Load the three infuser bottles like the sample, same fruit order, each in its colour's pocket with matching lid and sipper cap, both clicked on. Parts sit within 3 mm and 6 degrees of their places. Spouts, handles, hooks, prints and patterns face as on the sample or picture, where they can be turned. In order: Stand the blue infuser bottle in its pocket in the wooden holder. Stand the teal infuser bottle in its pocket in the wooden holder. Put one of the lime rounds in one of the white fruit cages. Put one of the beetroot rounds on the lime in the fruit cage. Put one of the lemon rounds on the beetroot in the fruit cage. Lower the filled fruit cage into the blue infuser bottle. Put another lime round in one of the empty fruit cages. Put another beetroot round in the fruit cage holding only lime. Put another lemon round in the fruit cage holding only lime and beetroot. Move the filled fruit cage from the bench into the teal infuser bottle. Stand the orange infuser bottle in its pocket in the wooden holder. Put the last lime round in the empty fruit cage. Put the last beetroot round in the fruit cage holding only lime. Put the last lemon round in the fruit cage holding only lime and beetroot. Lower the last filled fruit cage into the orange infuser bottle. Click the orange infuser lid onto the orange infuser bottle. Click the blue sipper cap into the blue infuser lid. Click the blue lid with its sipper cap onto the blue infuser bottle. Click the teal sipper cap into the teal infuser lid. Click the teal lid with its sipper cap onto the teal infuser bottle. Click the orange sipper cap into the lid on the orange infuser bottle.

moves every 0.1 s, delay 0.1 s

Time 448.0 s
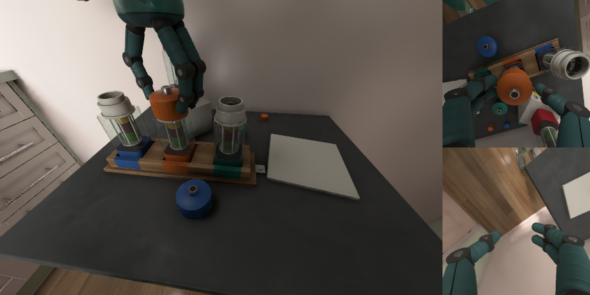C540 R616502267498600503424496564052t500465645i512534647m488534646e631447193 L479522306498600497413500550064t500541645i512460647m488460646e406462302 E520540

hold
Lt500495500i500505500m500505500
Lt500495500i500505500m500505500
Lt500495500i500505500m500505500
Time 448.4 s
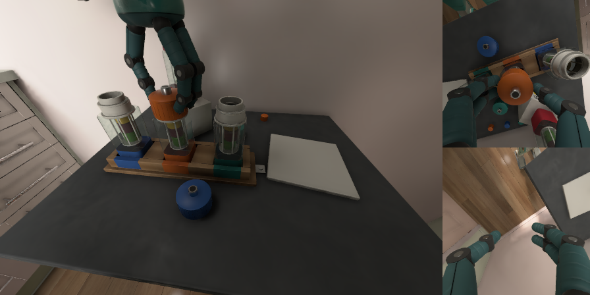C540 R616502267498600503424496564052t500465645i512534647m488534646e631447193 L479522306498600497413500550052t500535646i512466647m488465647e406462302 E520540

Lt500499500i500501500m500501500
L500500500t500488497i500509498m500509498
Lt500478493i500517496m500517496
Lt500471490i500523494m500523494
Li500522494
Lt500472491i500523494m500524494
hold
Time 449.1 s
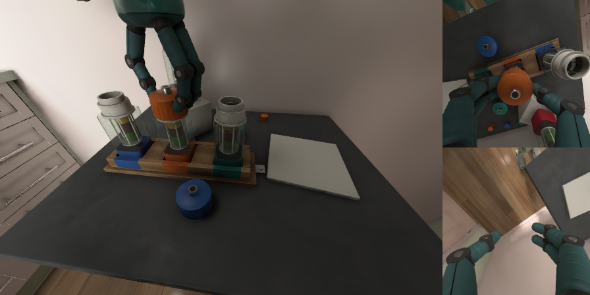C540 R616502267498600503424496564052t500465645i512534647m488534646e631447193 L479522306498600497413500550048t500532645i512468646m488467647e406462302 E520540

L500498500
L500497500
L500496500
hold
L500498500
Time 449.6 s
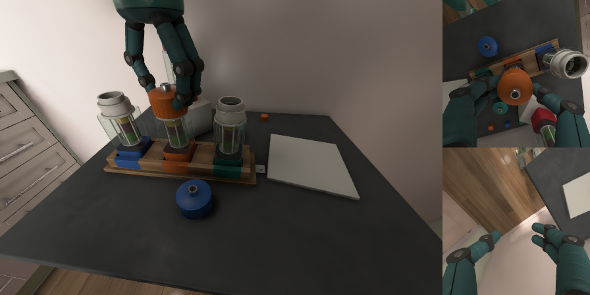C540 R616502267498600503424496564052t500465645i512534647m488534646e631447193 L479521306498600497413500550048t500532645i512468646m488467647e406461302 E520540

hold
hold
hold
L500500499499498502500
L500501498497498504500
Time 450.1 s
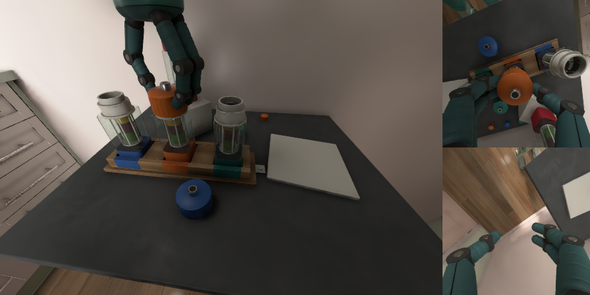C540 R616502267498600503424496564052t500465645i512534647m488534646e631447193 L479521306498600497413500550048t500532645i512468646m488467647e406461302 E520540

L501502498
L500502499499499502500
hold
L500502500500500500500t500479494i500518496m500518496
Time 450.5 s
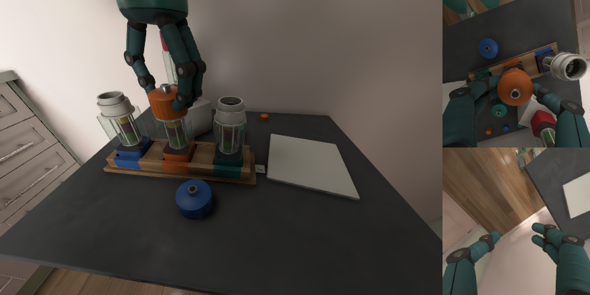C540 R616502267498600503424496564052t500465645i512534647m488534646e631447193 L479521305494600494412498547048t500532645i512468647m488467647e408462303 E520540

L500501500t500493498i500506499m500506499
Lt500501500i500499500m500499500
Lt500502500i500498500m500498500
L500499500t500503500i500497500m500497500
